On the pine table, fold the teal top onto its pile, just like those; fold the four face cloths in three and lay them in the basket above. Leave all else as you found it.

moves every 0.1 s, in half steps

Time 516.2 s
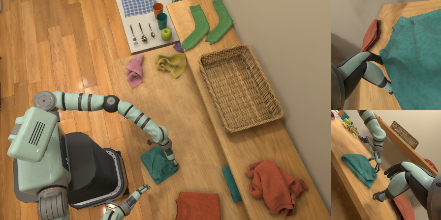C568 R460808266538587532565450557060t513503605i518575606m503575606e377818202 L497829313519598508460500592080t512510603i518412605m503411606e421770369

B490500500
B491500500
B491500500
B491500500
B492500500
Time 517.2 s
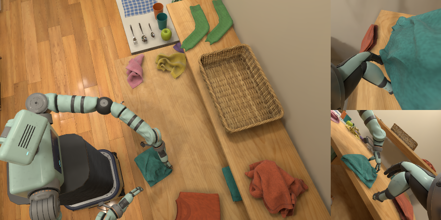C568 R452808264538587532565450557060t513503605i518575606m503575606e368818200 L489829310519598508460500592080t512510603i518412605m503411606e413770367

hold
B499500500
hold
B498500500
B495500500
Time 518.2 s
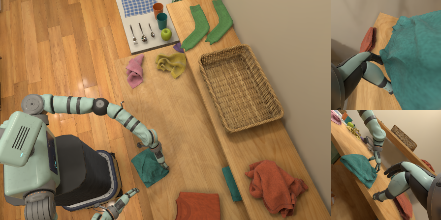C568 R447808262538587532565450557060t513503605i518575606m503575606e365818199 L484829309519598508460500592080t512510603i518412605m503411606e409770366

hold
hold
hold
hold
hold
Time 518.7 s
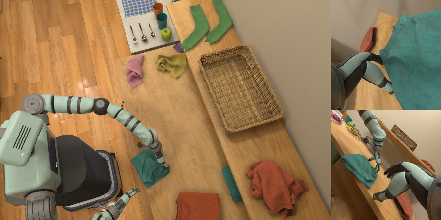C568 R448808262538587532565450557060t513503605i518575606m503575606e365818199 L485829309519598508460500592080t512510603i518412605m503411606e409770366

hold
R491506509504502495500
R484514517506502492500 L496496500500502500500
R479516521507502490500 L493496501500504500500
R480518524509502489500 L493496501
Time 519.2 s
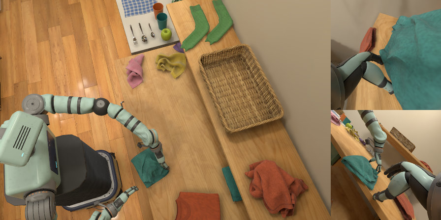C568 R445811265543583535563445554060t513503605i518575606m503575606e358822204 L485829309519598508462500592080t512510603i518412605m503411606e409770366

R481522527510504487500 L494496499500504500500
R481524527510504487500 L494496499
R482524529510502487500 L492498498501504498500
R482524529510502487500 L492498498501506498500
R485524528509504489500 L491496500500506500500
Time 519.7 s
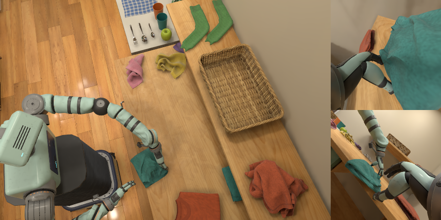C568 R441817273553574542557432546060t513503605i518575606m503575606e343826216 L484830309520598508466500594080t512510603i518412605m503411606e409771366

R487524529509504489500e467504533 L491496500498506499500
R490522531509502489500e476502524 L492496498498506499500
R492522527509502491500e485500513 L492496498500506500500
R495520526507502490500e494498504 L492496498500506500500
R495520524507502490500e501500498 L492496498500506500500i500498499
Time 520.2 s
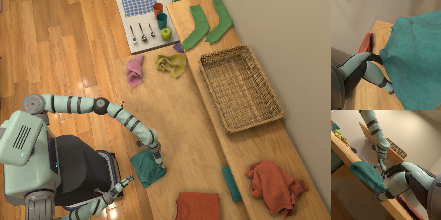C568 R440824281562564545551423539060t513503605i518575606m503575606e336826222 L482830308520598506471500596080t512510603i518412605m503411606e409771367

R498516523506500492500 L492496498500508500500
R498514523505500494500 L491498500500508500500
R499512522505502494500 L494496499500506500500
R501510518 L493496501500504500500
R500504509501500498500 Li501496499
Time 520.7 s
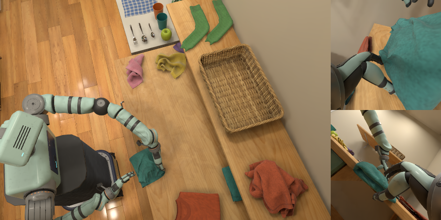C568 R440829287566558547547419534060t513503605i518575606m503575606e338826221 L481829308520598505477500597080t512510603i517413605m503411606e408772367

R498498504
hold
Li499500500
Li500501501
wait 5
R498498504505500494500t500495500i500506500m500506500
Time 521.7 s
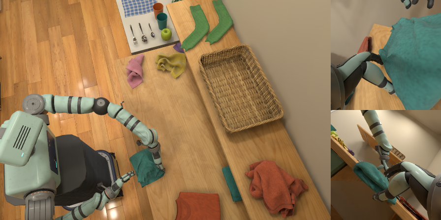C568 R440829287566558548547418534060t513503605i518575606m503575606e338827221 L481829308520598505477500597080t512510603i518411604m503411606e408772367

R497502501509500486500t500491500i500510500m500509500
R498506499509500484500
R500508500511500485500
R501506503511500485500e559484457
R502504505510500487500
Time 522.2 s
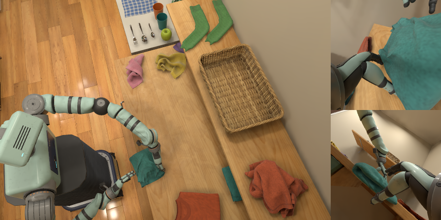C568 R441830287572545552537411527078t512494605i518585606m503584606e351822205 L481830308520598505477500597080t512510603i518411604m503411606e408772367

R502502505507500490500
R504500506506500492500
R507498508
R512498512502500496500
R517496516
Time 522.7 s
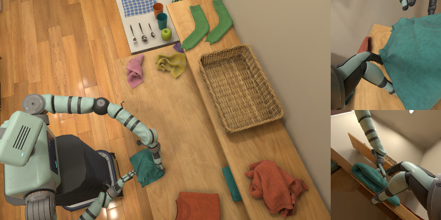C568 R443831289576536554529407521078t512494605i518585606m503584606e357822205 L481829308520598505477500597080t512510603i518411604m503411606e408772367

R518496517501500498500
R520496518
R521496516501500498500
R519496515
R517496515
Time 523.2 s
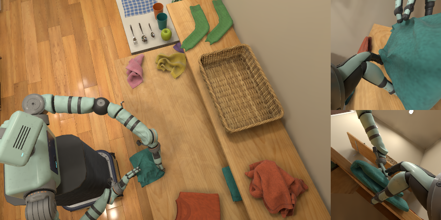C568 R449831294576534555528406520078t512494605i518585606m503584606e363825210 L481830308520598505477500597080t512510603i518411604m503411606e408772367

R508496510
R502496505
hold
hold
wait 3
R498498499
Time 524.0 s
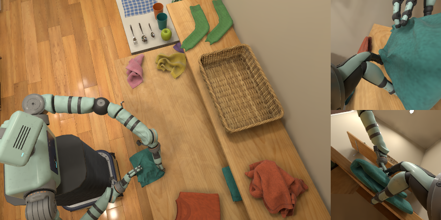C568 R451831295576534555528406520078t512494605i518585606m503584606e364826211 L481830308520598505477500597080t512510603i518411604m503411606e408772367

hold
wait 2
R497496501t500505500i500498500m500496500
hold
R497496501i500498500m500496500
Rt500503500i500497500m500496500
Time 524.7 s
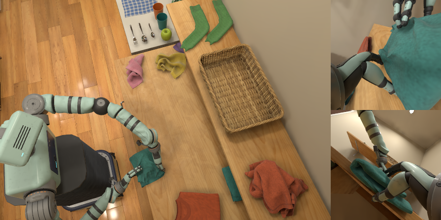C568 R451831295576534555528406520069t513499605i518582606m503580606e364826211 L481830308520598505477500597080t512510603i518411604m503411606e408772367

Rt500504500m500496500
Rt500504500i500497500m500495500
Rt500504500i500498500m500495500
Rt500504500i500498500m500495500
Rt500504500i500498500m500495500
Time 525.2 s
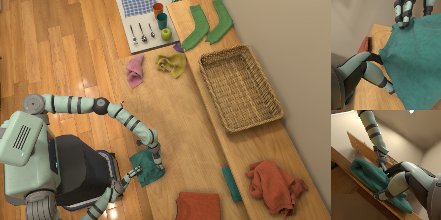C568 R451831295576534555528406520058t513504605i518578606m503572606e364826211 L481830308520598505477500597080t512510603i518411604m503411606e408772367

Rt500504500m500495500
Rt500504500i500498500m500495500
Rm500495500
Rt500504500i500498500m500495500
Ri500498500m500494500
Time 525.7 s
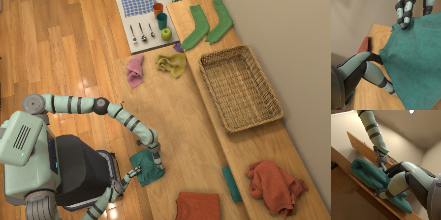C568 R451831295576534555528406520047t513510605i518575606m503565606e364826211 L481830308520598505477500597080t512510603i518411604m503411606e408772367

Rt500504500m500494500
Rt500504500i500498500m500494500
Rt500504500m500494500
Rt500504500i500498500m500494500
Rt500504500m500494500
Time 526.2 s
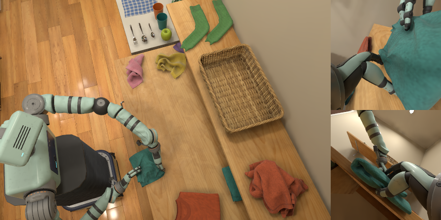C568 R451831295576534555528406520036t513515605i518573606m503556606e364826211 L481830308520598505477500597080t512510603i518411604m503411606e408772367

Rt500504500i500497500m500494500
Rt500505500m500494500
Rm500493499
Rt500505500i500497500m500493499
Rt500505500m500493499
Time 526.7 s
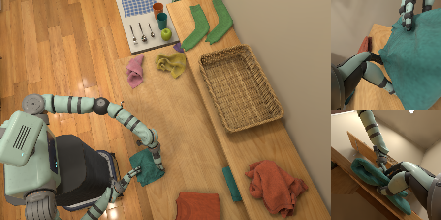C568 R451831295576534555528406520025t513521605i518569606m503549607e364826211 L481829308520598505477500597080t512510603i518411604m503411606e408772367

Rt500505500i500496500m500493499
Rt500505500i500495500
Rt500506499i500494499m500497498
Rt500506500i500494500
Rt500506500i500494500
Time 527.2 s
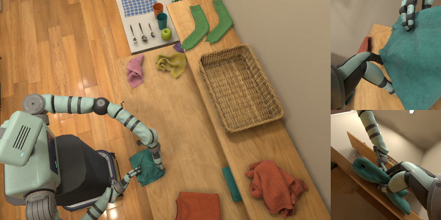C568 R451831295576534555528406520016t513527605i518561606m503549607e364826211 L481830308520598505477500597080t512510603i518411604m503411606e408772367

Rt500506500i500495500
Rt500507499i500493499
Rt500508499i500494500
Rt500508499i500495500
Rt500502499i500495500
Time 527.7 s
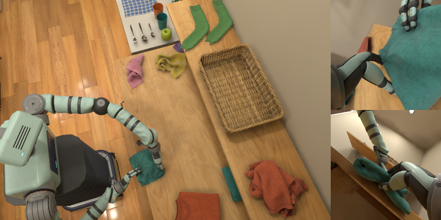C568 R451831295576534555528406520009t513531606i518554606m503551607e364826211 L481829308520598505477500597080t512510603i518411604m503411606e408772367

Ri500493500m501495498
Ri500493500
Ri500492499
Ri500491499
hold
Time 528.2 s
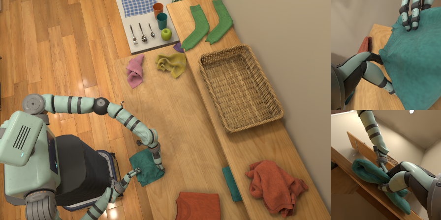C568 R451831295576534555528406520009t512527606i518548607m504550607e364826211 L481829308520598505477500597080t512510603i518411604m503411606e408772367

Rt502517494i499488495m500492496
Rt503530487i498481490m500488494
Rt505537480i497475486m501485492
Rt505536481
R497496501i498475487
